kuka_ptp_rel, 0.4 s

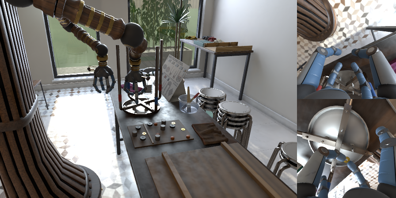R joints 1 68 -108 76 72 -69 -91, 584 162 101, -1 -1 -100, -99 13 1, 14, tips 0 -16 162, 121 0 174, 0 17 162, -127 0 172. L joints 79 67 -132 128 44 -75 -11, 392 294 109, 0 0 -100, -27 96 0, 52, tips 0 36 179, 36 0 179, 0 -35 179, -36 0 179. Torso joints 499. Base. Camera 301 -1199 685, 24 88 -40, 96 -26 1

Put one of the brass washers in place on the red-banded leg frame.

R: PTP_REL {A1 -10.12, A2 -1.03, A3 5.75, A4 -15.26, A5 3.19, A6 -0.32, A7 8.02}
R: GRIP(0.0)
L: PTP_REL {A1 -0.14, A2 -0.03, A3 0.11, A4 0.11, A5 0.03, A6 -0.23, A7 0.16}
L: GRIP(52.3)
